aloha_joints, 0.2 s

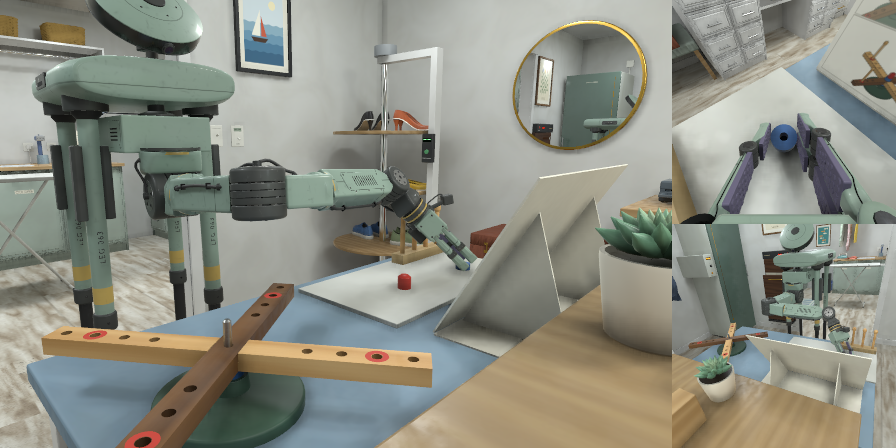R joints 4 95 -92 104 -123 58 59, 663 511 38, 43 58 -69, 80 -60 0, 33. Torso joints 592. Base. Camera 1254 -393 315, -74 64 -19, 65 76 0
[0.072, 1.665, -1.598, 1.824, -2.151, 1.016, 1.027, 0.27, 0.592, 0.000, 0.000, 0.000]

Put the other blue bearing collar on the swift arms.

[0.093, 1.694, -1.566, 1.839, -2.111, 1.037, 1.017, 0.00, 0.592, 0.000, 0.000, 0.000]
